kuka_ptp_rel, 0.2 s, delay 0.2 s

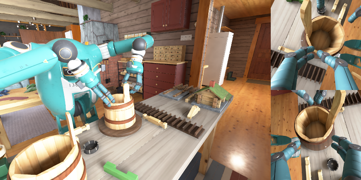R joints 70 45 -44 108 90 -80 76, 428 -13 162, -1 53 -85, 99 -8 -6, 85, tips 0 -52 145, 12 51 146, -12 50 147. L joints 96 71 -81 112 -73 62 -102, 439 129 166, 7 -36 -93, -94 -32 6, 6, tips 0 11 144, 12 -12 146, -12 -12 146. Torso joints 481. Base. Camera 888 -268 364, -68 66 -31, 70 72 -1

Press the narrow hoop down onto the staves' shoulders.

R: GRIP(85.2)
L: PTP_REL {A1 2.85, A2 -3.67, A3 -1.83, A4 -1.69, A5 -2.43, A6 3.40, A7 9.02}
L: GRIP(7.3)
L: SET_thumb({thumb_x 0.0, thumb_y 3.7, thumb_z 1.1})
L: SET_index({index_x 0.0, index_y -2.1, index_z 1.3})
L: SET_middle({middle_x 0.0, middle_y -1.9, middle_z 1.1})
